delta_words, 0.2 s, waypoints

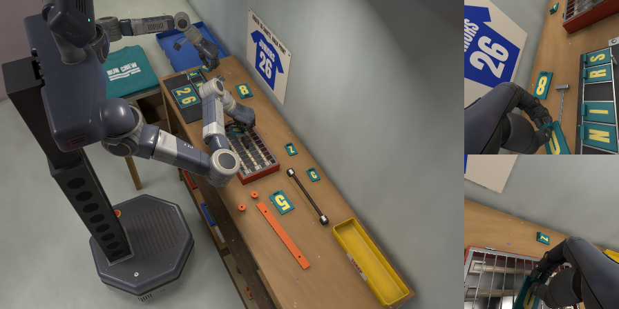R 45 1122 973, 0 100 0, 100 0 1, 2, tips 15 37 124, 24 54 126, 7 54 126, -10 43 56, -22 42 51. L -97 1147 1351, 7 99 13, -89 0 45, 2, tips 14 -37 124, 24 -54 126, 7 -55 125, -10 -43 56, -22 -42 51. Base. Camera 1243, 0 80 60, 100 0 0

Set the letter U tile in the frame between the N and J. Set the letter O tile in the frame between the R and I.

R right 1 near 1 close 2t501513496i498494498m499493497r500500500l500500500 L right 1 near 1 tipaway 0 close 2t502488496i498506498m499505497r500500500l500500500
